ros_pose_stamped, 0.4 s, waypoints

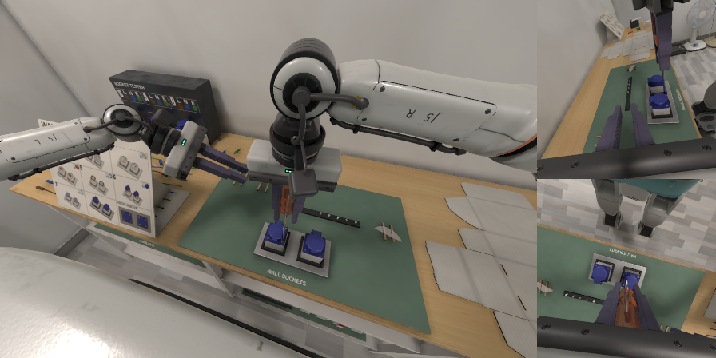R 345 51 222, 1 0 -100, -13 99 0, 25. L 430 187 215, 26 -79 -55, -96 -18 -19, 20. Base. Camera 145 24 546, 64 21 -74, 31 -95 0
right_pose: {position: {x: 0.3446, y: 0.0511, z: 0.2216}, orientation: {x: -0.063, y: 0.998, z: 0.001, w: 0.005}}
right_gripper: {position: 0.0248}
left_pose: {position: {x: 0.4303, y: 0.1872, z: 0.2153}, orientation: {x: 0.650, y: -0.594, z: 0.413, w: 0.233}}
left_gripper: {position: 0.0199}
base: {forward: 0.0000, left: 0.0000, turn_left: 0.000}

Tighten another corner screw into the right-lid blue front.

right_pose: {position: {x: 0.3446, y: 0.0509, z: 0.2146}, orientation: {x: 0.420, y: 0.907, z: 0.005, w: 0.003}}
right_gripper: {position: 0.0000}
left_pose: {position: {x: 0.4308, y: 0.1874, z: 0.2153}, orientation: {x: 0.650, y: -0.594, z: 0.413, w: 0.233}}
